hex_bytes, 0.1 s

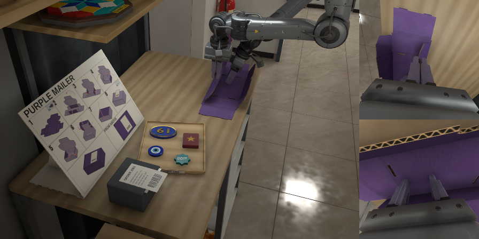R 235 753 1379, -32 94 10, -30 0 -96, 50. L 150 642 1205, -1 100 4, -96 -3 29, 6. Base. Camera 771, 1 58 81, 100 -1 0

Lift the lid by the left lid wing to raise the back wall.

8008008008008008007807FE8CA7D1890801801FFF800800800
